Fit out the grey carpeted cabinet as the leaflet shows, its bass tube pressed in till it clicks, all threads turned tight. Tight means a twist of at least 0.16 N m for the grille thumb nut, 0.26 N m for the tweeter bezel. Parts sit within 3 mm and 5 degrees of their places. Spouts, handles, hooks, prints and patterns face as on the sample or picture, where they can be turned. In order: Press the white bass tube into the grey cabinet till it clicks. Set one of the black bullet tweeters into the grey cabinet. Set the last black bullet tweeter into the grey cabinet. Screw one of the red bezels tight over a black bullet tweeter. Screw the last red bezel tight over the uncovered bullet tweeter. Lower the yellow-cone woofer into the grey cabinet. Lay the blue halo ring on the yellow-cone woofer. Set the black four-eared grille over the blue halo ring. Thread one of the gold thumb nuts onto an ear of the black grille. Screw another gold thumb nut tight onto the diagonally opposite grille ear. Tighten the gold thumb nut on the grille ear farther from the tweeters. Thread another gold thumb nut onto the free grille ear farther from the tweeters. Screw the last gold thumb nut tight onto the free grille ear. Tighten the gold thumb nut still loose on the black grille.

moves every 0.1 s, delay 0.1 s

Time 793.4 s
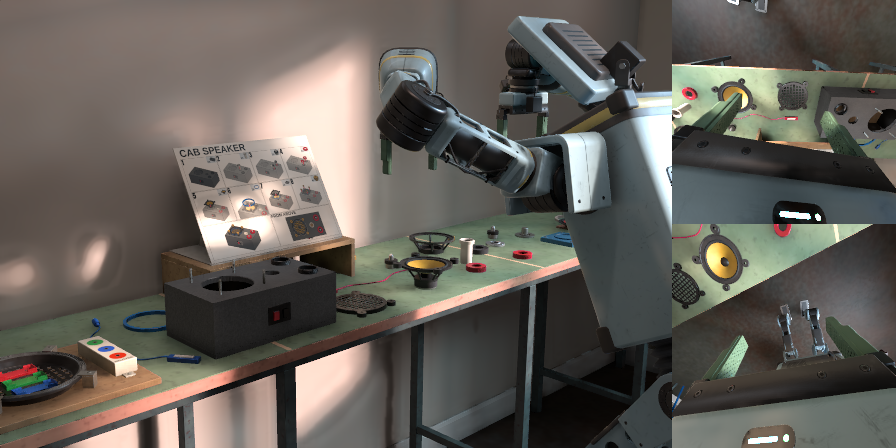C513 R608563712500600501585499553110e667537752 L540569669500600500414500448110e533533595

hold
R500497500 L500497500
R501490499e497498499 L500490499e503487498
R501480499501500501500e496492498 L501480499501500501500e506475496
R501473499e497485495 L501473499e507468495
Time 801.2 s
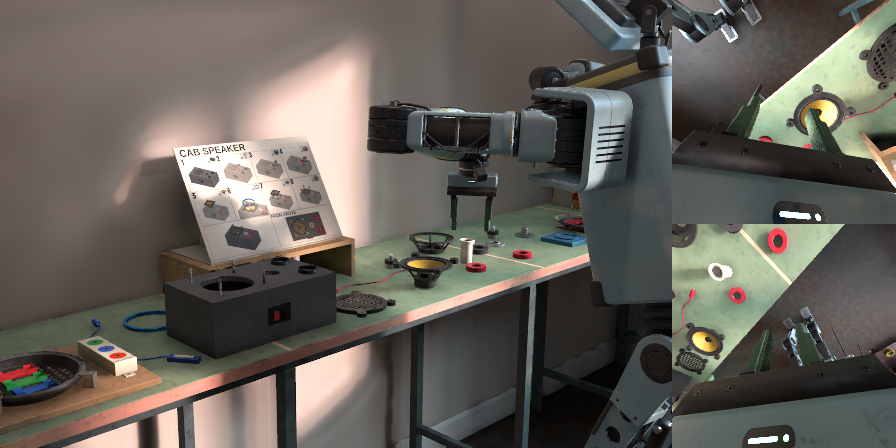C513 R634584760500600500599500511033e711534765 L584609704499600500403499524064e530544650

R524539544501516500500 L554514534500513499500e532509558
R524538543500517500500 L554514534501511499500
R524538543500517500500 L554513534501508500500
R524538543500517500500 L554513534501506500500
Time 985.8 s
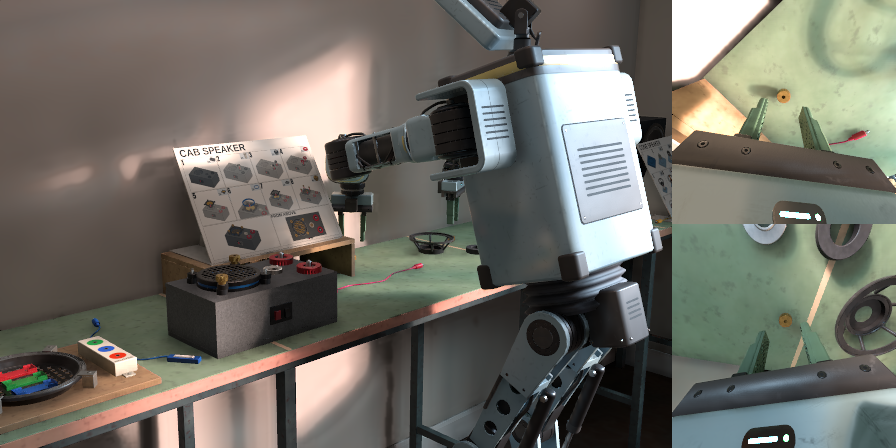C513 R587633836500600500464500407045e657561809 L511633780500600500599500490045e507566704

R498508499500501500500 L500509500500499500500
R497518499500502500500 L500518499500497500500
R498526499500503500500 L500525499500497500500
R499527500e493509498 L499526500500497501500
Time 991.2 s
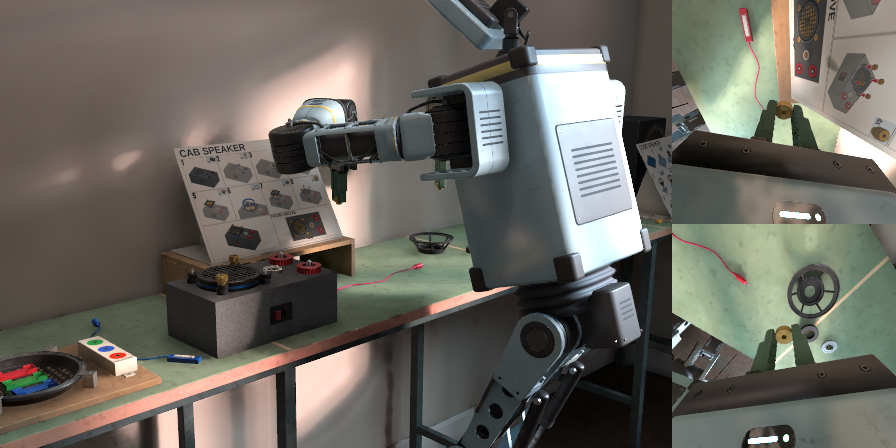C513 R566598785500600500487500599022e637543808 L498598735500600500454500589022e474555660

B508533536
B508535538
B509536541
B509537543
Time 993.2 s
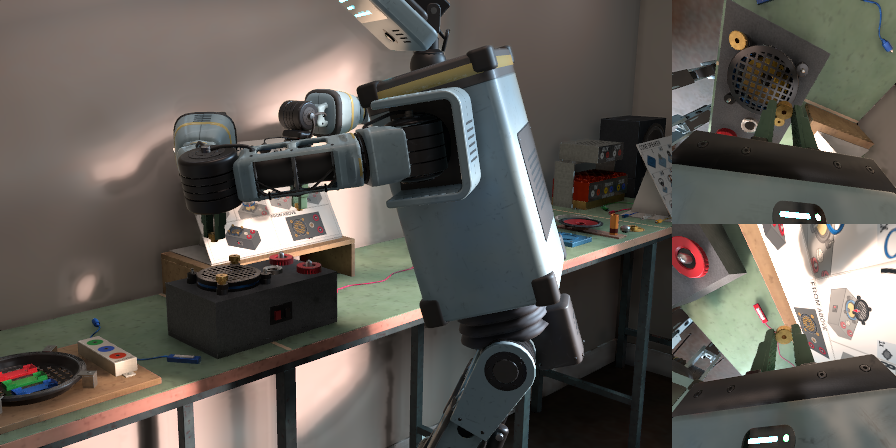C513 R478598717500600500445500584022e535543770 L439598642501600500420501560022e450556567

hold
hold
R498500489500497500500 L492502495500497500500
R496500477500493500500 L483504491500493500500
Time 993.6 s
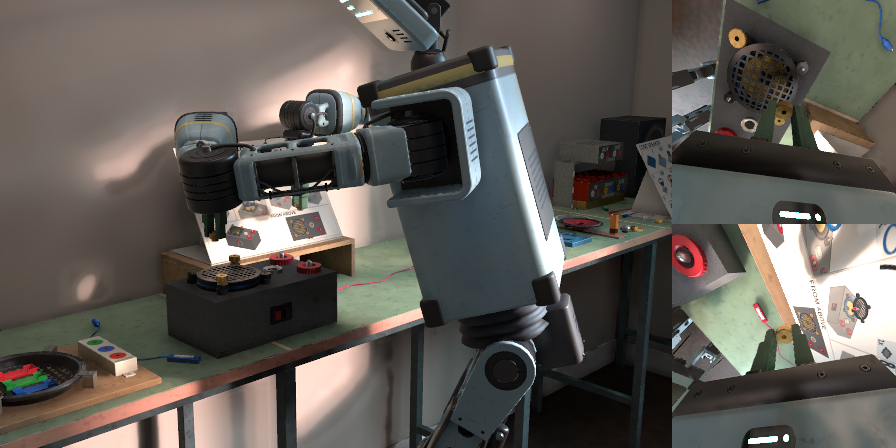C513 R478598717500600500445500584022e534544770 L438598642501600500420500560022e450556567

R493500461500488500500 L475510486500490500500
R490500450500485500500 L472515485500489501500
R489500442500484500500 L480519489500492501500
R489500439500485500500e456498463 L491518495
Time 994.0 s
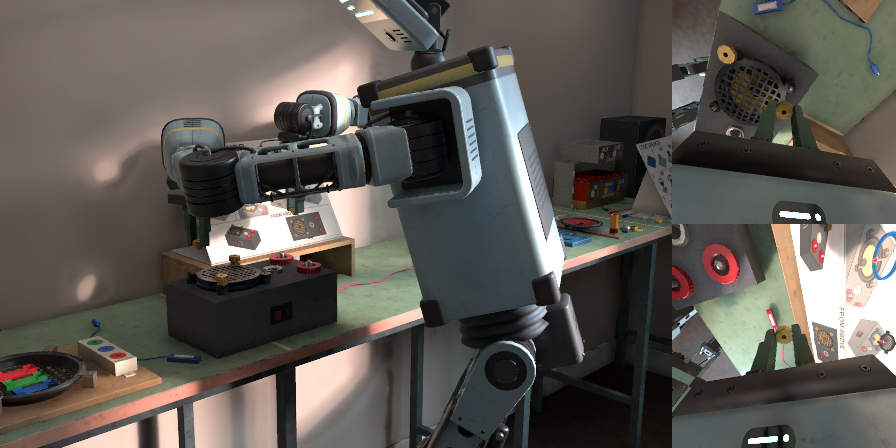C513 R474598699500600500431500572022e518544760 L428603636500600500412500548022e451558563

R490500438499486500500e457497458 L498512499
R489500438499488500500e461498455
R489501438500490500500
R489500438500491501500
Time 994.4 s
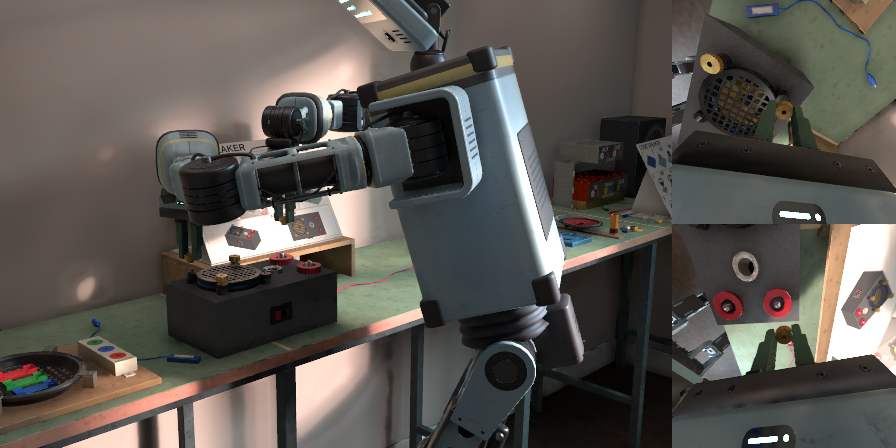C513 R470598672500600500418500557022e500543740 L427607636500600500412500547022e451559563

R490502438499493500500
R490503439499494500500
R490509444
R491515451500498501500
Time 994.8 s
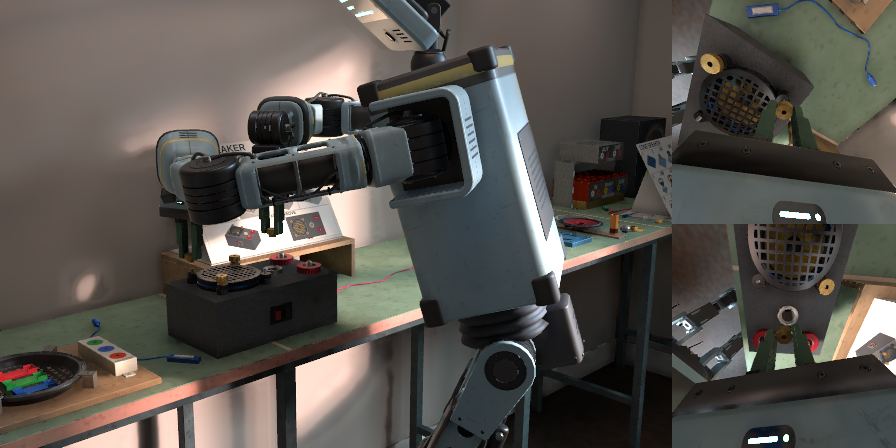C513 R465599646501600500412500548022e490545716 L427607636500600500412500547022e451559563

R494520469
R498521487
R499514498
hold
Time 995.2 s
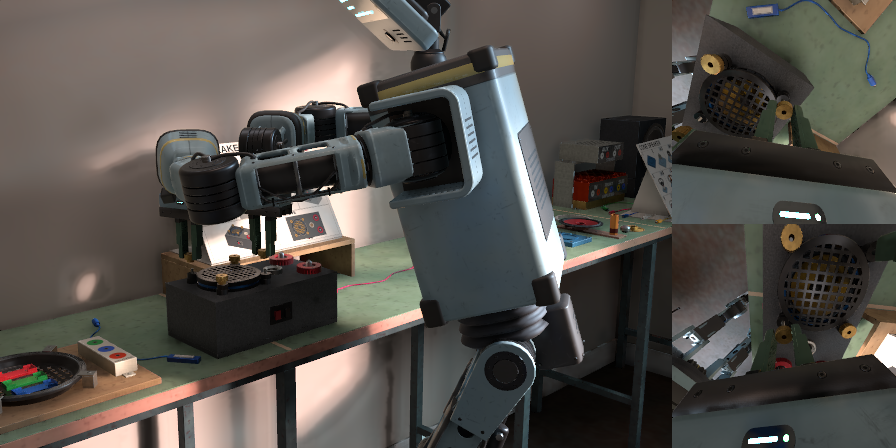C513 R463607634500600500412500547022e489549708 L427607636500600500412500547022e451559563

hold
hold
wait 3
R501504500 L501504500
R502508500500500499500 L501508501500499500500
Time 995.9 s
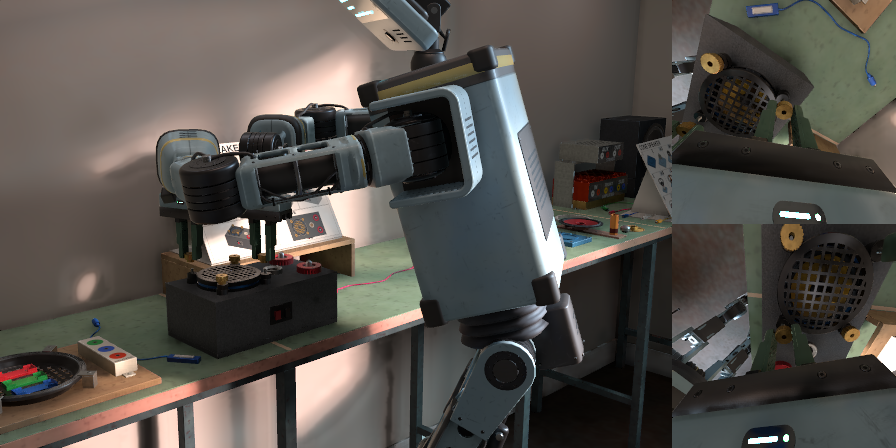C513 R463608635500600500412499548022e489549708 L427607636500600500412500547022e451559563

R501510500 L501510501
R500509500 L500510500
R500508500 L500509500
R500507500 L500507500
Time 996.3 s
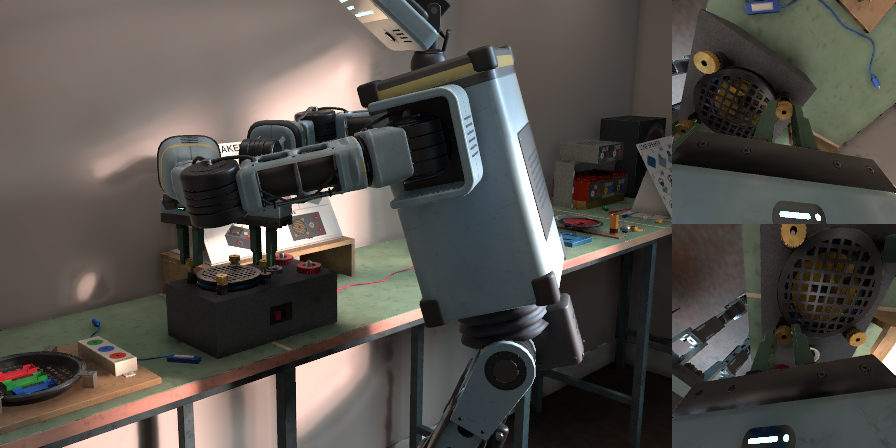C513 R464612635500600500412500547022e489551708 L427611636500600500411500546022e452561563

R500504500
hold
hold
R500502500500509500500 L500502500500508500500
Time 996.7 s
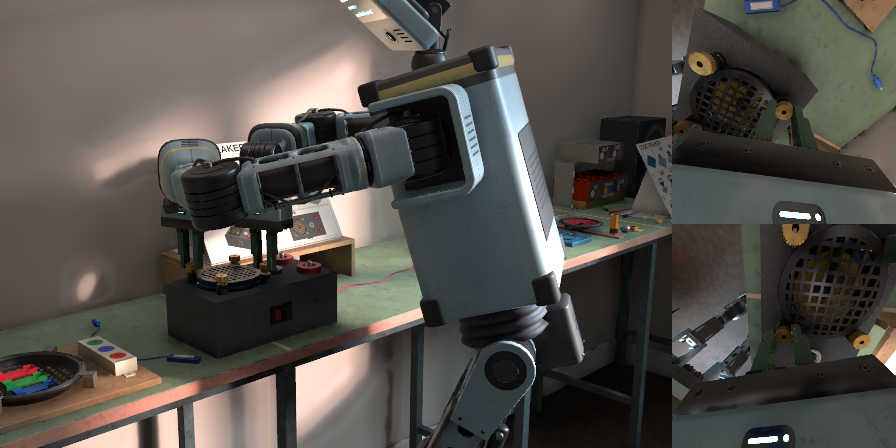C513 R464613635500600500412500547022e489552708 L427612636500600500411500546022e452562563

R500502500500519500500 L500502500500519500500
R500502500500533499500 L500502500500533500500
R500502500500545499500 L500502500500545500500
R500502500500551499500 L500502500500551500500
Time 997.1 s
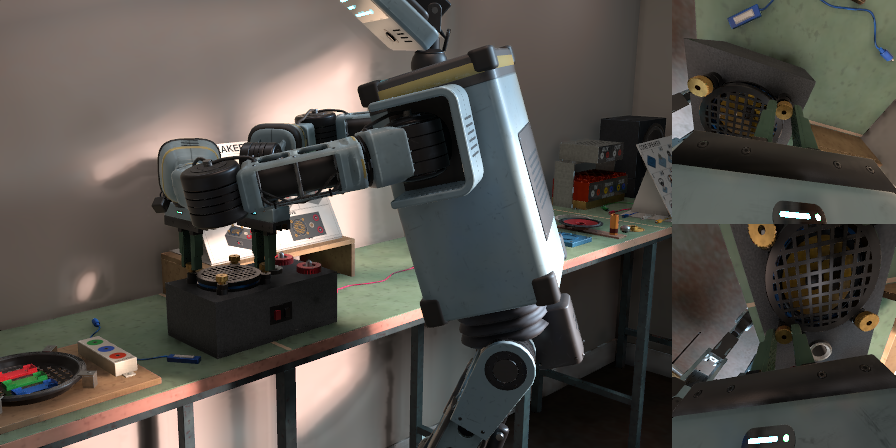C513 R464613635500600500441500581022e489552708 L427612636500600500440500580022e451561563

R500502500500553499500 L500502500500553500500
R500502500500553499500 L500502500500553500500
R500502500500550499500 L500502500500551500500
R500502500501539499500 L500502500500539500500
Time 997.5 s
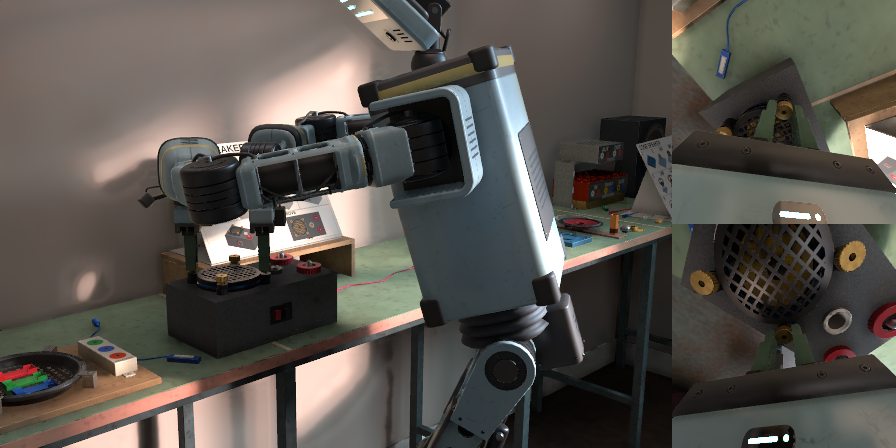C513 R464613635500600500513500599022e489554708 L427612636500600500512500599022e451559563

R500502500501526499500 L500502500500526500500
R500502499500519500500 L500502500500519500500
R500502499500518500500 L500502500500518500500
R500502499500517500500 L500502500500518500500
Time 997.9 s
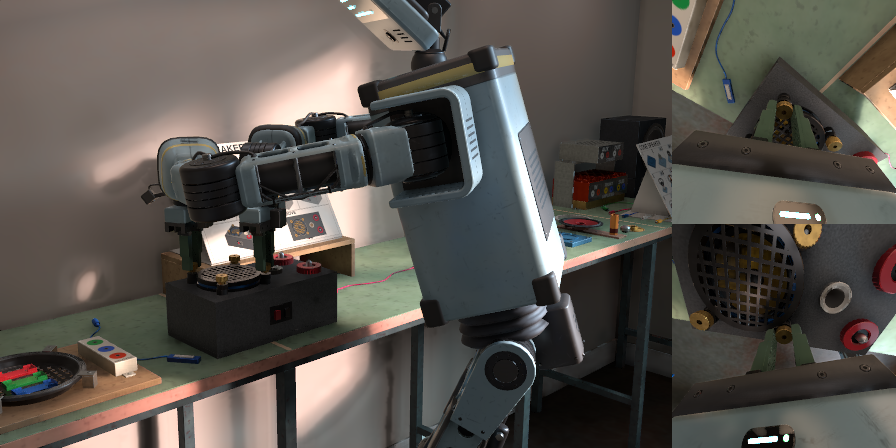C513 R464613635500600500544500590022e489554708 L427612636500600501543500590022e451559563

R500502499500520500500 L500502500500520500500
R500502499500532499500 L500502500499532500500
R500502499500545499500 L500502500499545500500
R500502499500551499500 L500502500500551500500
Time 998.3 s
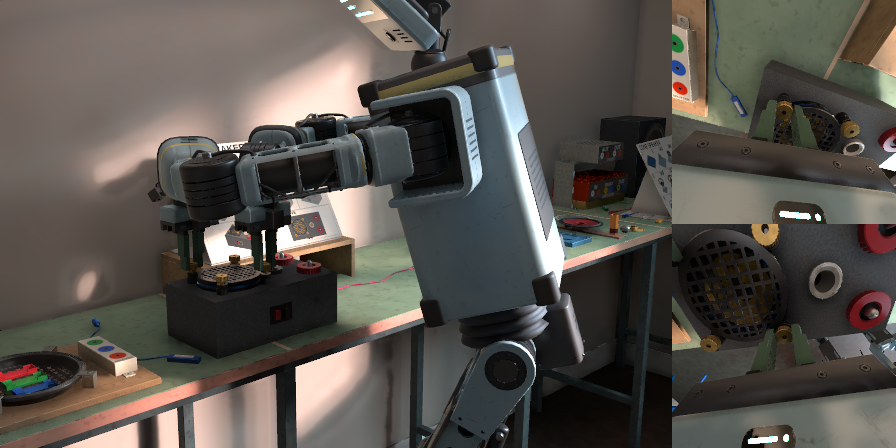C513 R464613635500600500580500560022e489555708 L427612636500600500579500562022e451558563

R499502499501552499500 L500502500500552500500
R499502499501553499500 L500503500500553500500
R499502499500553500500 L500503500500553500500
R499502499500553500500 L500503500500553500500e499494500
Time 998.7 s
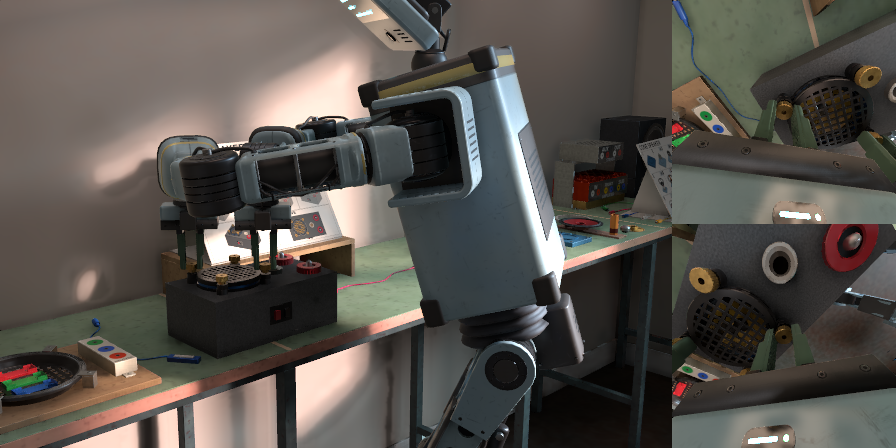C513 R464613635500600500599500488022e489557708 L427612636500600500600500490022e451557563

R499502499500549500500 L500503500500549500500
R499502499500532500500 L500503500500532500500
hold
hold
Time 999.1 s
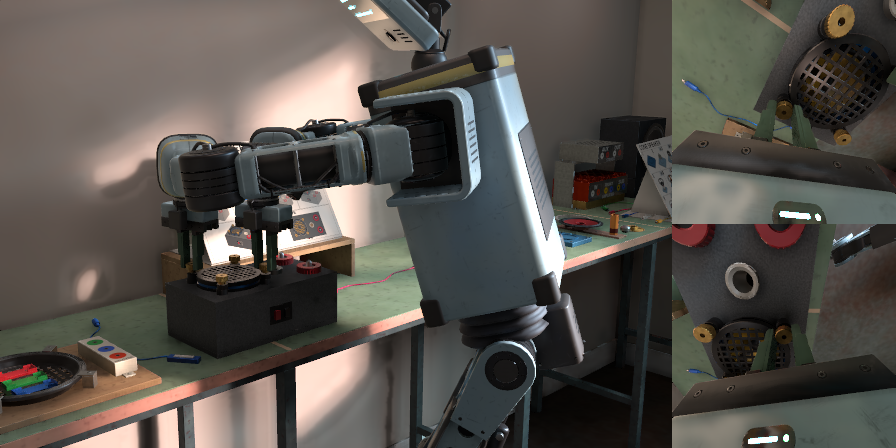C513 R464613635500600500583500445022e490558708 L427612636500600501584500446022e451555563

L500502500500501500500
hold
hold
R499501499500492500510 L500502499500492500510
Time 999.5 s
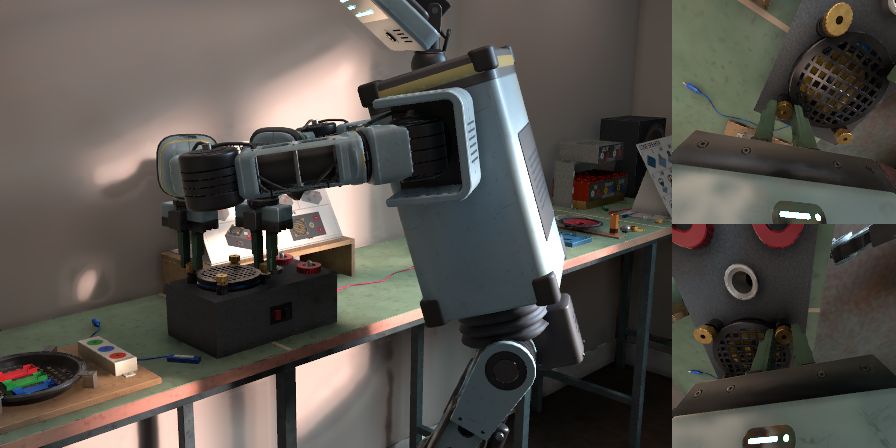C513 R464613635500600500583500445022e490558708 L427612636500600501584500446022e451555563

R498500499500482500500 L500501499500481500500
R499499499499467500500 L499500500500467500500
R500499500499455500500 L500499500500455500500
R500500501499450501500 L500500500500450500500
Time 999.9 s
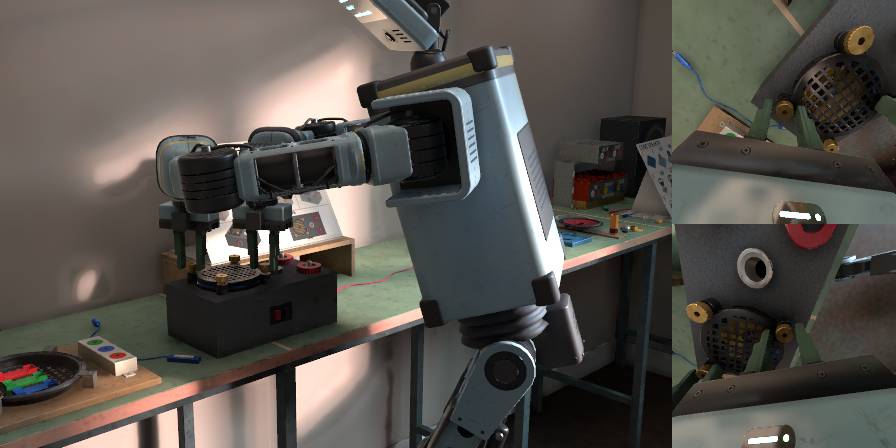C513 R464613635501600500599499487032e489557708 L427612636500600500599500488032e451556563

R500500500499449501500 L500501500500448500500
R500500500500448500500 L500501500500448500500
R500501500500448500500 L500501500500448500500
R500500500499448501500 L500500500500448500500
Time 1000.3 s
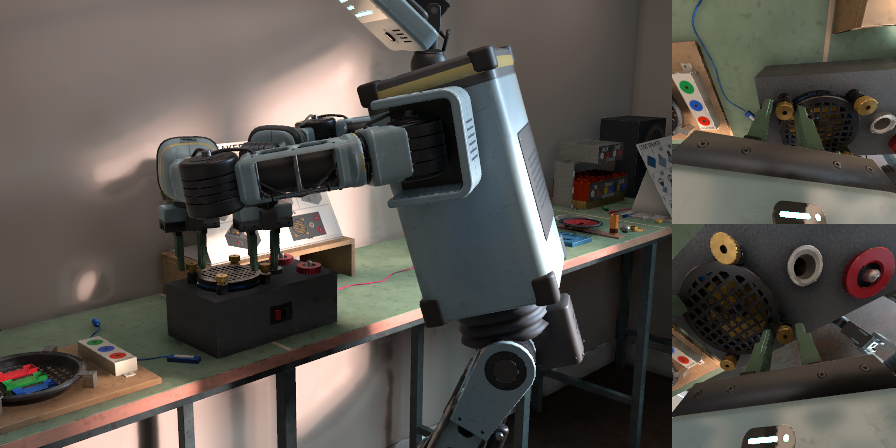C513 R464613635501600500581499559032e489555708 L427612636500600500580500561032e451558563

R500500500499448501500 L500500500500448500500e500501500
R500500500500448500500 L500500500500448500500
R501501500500448500500 L500501500500448500500
R500500500499448500500 L500501500500448500500
